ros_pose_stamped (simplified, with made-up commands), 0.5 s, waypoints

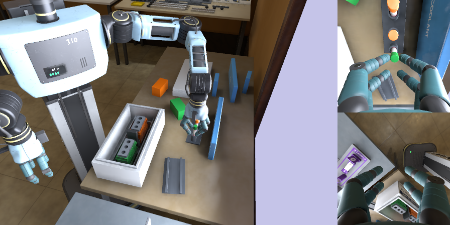R 362 -200 189, 0 0 -100, -100 6 0, 41, tips 19 -29 131, 19 29 131, -19 29 131, -19 -29 131. L 437 321 88, -1 -1 -100, 81 58 -1, 16, tips 19 18 129, 19 -15 128, -19 -15 129, -19 14 128. Base. Camera 878 -134 735, -60 45 -66, 60 80 0
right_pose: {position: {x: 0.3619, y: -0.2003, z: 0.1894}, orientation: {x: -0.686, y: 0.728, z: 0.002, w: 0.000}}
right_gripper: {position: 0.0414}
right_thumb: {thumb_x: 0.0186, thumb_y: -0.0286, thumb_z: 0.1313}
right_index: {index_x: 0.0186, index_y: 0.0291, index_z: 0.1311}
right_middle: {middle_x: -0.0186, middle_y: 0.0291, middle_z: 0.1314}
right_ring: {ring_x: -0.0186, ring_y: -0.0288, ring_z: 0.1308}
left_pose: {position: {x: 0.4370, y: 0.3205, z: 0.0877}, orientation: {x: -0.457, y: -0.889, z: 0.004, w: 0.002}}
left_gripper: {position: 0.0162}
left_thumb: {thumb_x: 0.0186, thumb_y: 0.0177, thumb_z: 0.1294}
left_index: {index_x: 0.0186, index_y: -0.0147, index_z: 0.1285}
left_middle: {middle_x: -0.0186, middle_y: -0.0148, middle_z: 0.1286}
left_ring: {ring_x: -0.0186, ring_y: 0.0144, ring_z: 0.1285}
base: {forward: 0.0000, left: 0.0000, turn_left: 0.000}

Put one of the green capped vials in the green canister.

right_pose: {position: {x: 0.3619, y: -0.2002, z: 0.1894}, orientation: {x: -0.686, y: 0.728, z: 0.002, w: 0.000}}
right_index: {index_x: 0.0186, index_y: 0.0291, index_z: 0.1312}
right_middle: {middle_x: -0.0186, middle_y: 0.0290, middle_z: 0.1314}
right_ring: {ring_x: -0.0186, ring_y: -0.0287, ring_z: 0.1309}
left_pose: {position: {x: 0.4370, y: 0.3209, z: 0.0841}, orientation: {x: -0.457, y: -0.889, z: 0.003, w: 0.002}}
left_gripper: {position: 0.0283}
left_thumb: {thumb_x: 0.0186, thumb_y: 0.0221, thumb_z: 0.1314}
left_index: {index_x: 0.0186, index_y: -0.0227, index_z: 0.1311}
left_middle: {middle_x: -0.0186, middle_y: -0.0223, middle_z: 0.1313}
left_ring: {ring_x: -0.0186, ring_y: 0.0225, ring_z: 0.1311}
base: {forward: 0.0000, left: -0.0001, turn_left: 0.000}
